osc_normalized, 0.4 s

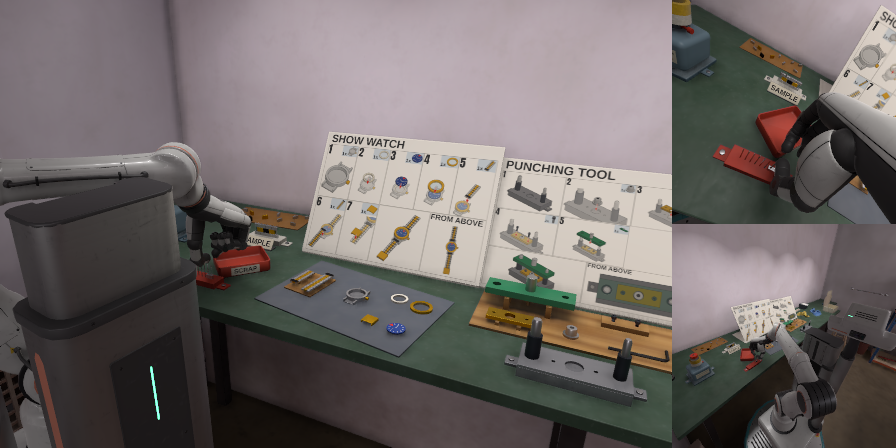R 30 -348 55, 16 0 -99, 8 -100 2, 2, tips 24 50 155, 26 83 157, 10 62 100, -14 58 89, -31 56 80. Base. Camera -793 345 539, 54 -77 -35, -82 -57 0

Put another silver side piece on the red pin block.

[0.161, -0.489, 0.151, -0.049, 0.111, 0.358, 0.97, 0.000, 0.000, 0.000, 0.000, 0.000, 0.000, -0.004, -0.002, 0.023, 0.001, -0.003, 0.023, 0.001, -0.006, 0.020, 0.000, 0.000, 0.000]
